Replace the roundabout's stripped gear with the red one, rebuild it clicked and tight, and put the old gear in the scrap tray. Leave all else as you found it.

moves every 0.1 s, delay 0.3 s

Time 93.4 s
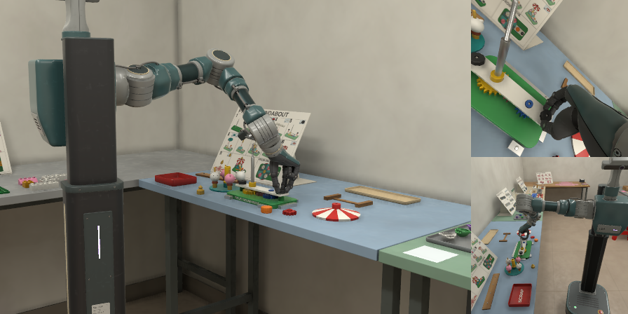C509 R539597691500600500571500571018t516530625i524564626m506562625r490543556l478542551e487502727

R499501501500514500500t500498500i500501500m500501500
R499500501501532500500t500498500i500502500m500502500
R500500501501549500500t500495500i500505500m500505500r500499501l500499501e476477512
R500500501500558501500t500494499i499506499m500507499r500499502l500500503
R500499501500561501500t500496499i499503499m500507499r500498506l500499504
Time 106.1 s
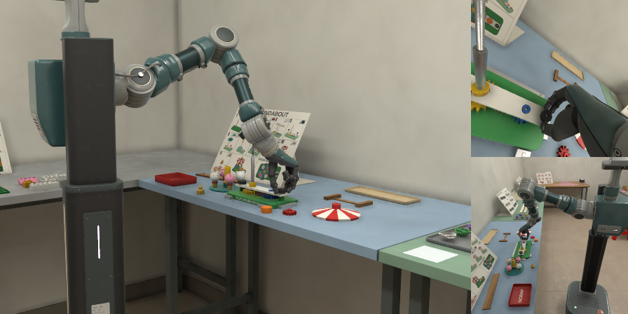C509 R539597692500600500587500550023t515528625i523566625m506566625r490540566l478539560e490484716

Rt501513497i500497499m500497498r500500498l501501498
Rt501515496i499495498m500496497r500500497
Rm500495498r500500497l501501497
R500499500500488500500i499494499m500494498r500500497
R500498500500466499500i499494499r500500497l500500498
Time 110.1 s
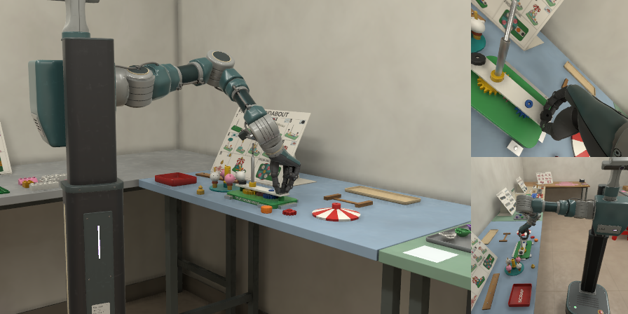C509 R540597691500600500570500572019t516530624i524564625m506562625r490543556l478542551e487504726

R499500501500514500500t500499500i500501500m500501500
R499500500500531500500t501499500i500502500m500502500e485485509
R499499500500548500500t501498500i500503500m500503500
R499499500500557500500t501495500i500506500m500506500r500499501l500499501
R499499500500559500500i500504500m500506500r500499502l500500503e474473509
R499499499500559500500t499498499r500498506l500499503
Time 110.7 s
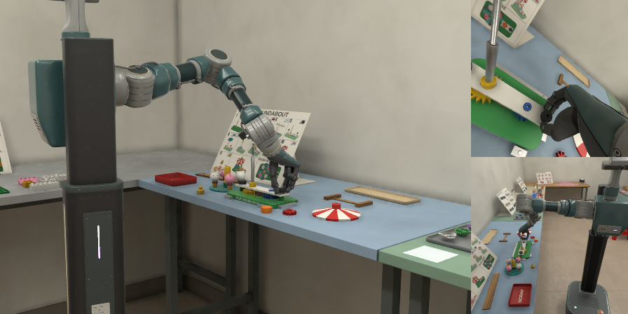C509 R540597692500600500593500537025t516526625i524566625m506565625r490543556l478542551e481498730

R499498498500559500500r500499504l501498506
R499498498500559500500t499500500r500499507
R499499498500560500500r500499505l500500503
R499500498500560501500r500499503l500500502e519501487
R498500498500559502500r500500501
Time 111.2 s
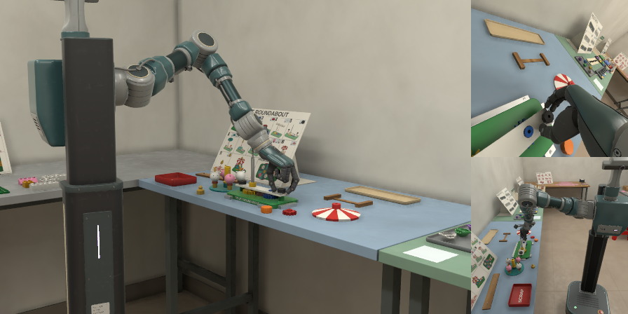C509 R540597692500600501585500447033t515523624i524570625m506571625r490541561l478540556e474484730

R497500499500559502500
R498499499500559501500
R498499499501559501500
R498500498501559501500
R498500498501559501500
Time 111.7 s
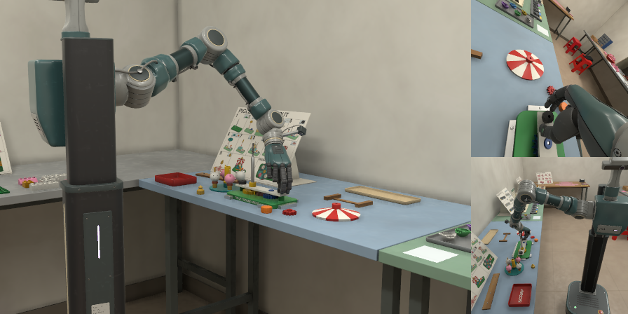C509 R540597692501600500496500400033t515522624i524570625m506571625r490540566l478539559e484488724

R498499498501559501500
R497499499501559502500
R497500499502559502500
R498500499502558501500
R498499499501558501500
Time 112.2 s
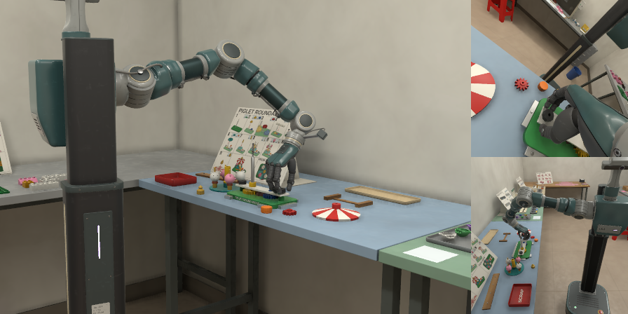C509 R540597692501600499411501454033t515522624i524570625m506571625r490540566l478539559e497499714

R497499500501559501500
R497499500501559501500
R498498500502559500500
R498498500502559500500
R498499500501558500500
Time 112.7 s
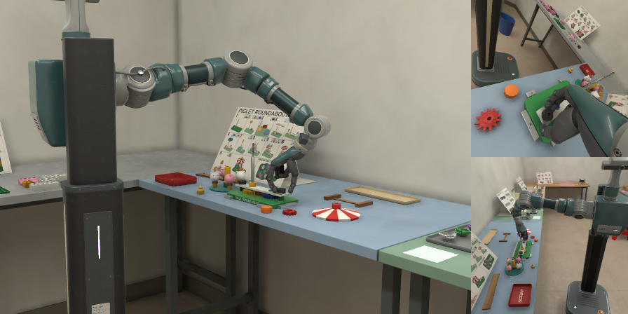C509 R540597691500600499416501554033t515522624i524570625m506571625r490540566l478539559e502503709

R498499500501558501500
R499499501501558500500
R498499500501557500500
R498499500501557500500
R498499500500553500500
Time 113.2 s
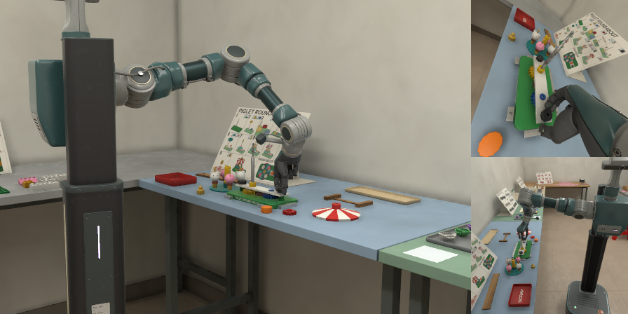C509 R540597691500600500507500600033t515522624i524570625m506571625r490540566l478539559e498496712

R497499500500534500500
R498499500500513500500
hold
hold
hold
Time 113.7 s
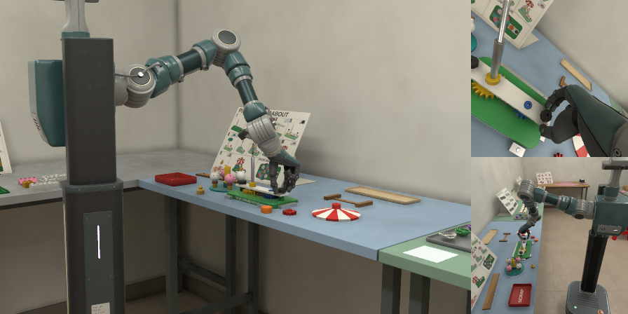C509 R539597691500600501578500562033t515522624i524570625m506571625r490540566l478539559e492486715

hold
R499499500
R499499501
hold
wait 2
Rt500505500i500497500m500495500
